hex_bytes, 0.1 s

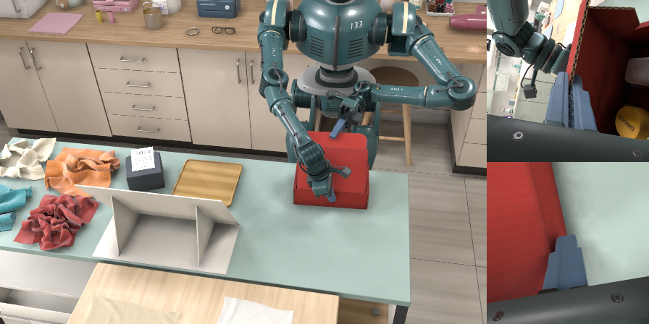R 200 1216 1191, 33 94 9, -16 15 -98, 0. L 217 1082 1329, -56 23 -80, 4 97 25, 2. Base. Camera 1273, -4 66 75, 100 6 0

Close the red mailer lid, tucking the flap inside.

800800800800800800FFF7FA82B8058F27FF86FFFF800800800
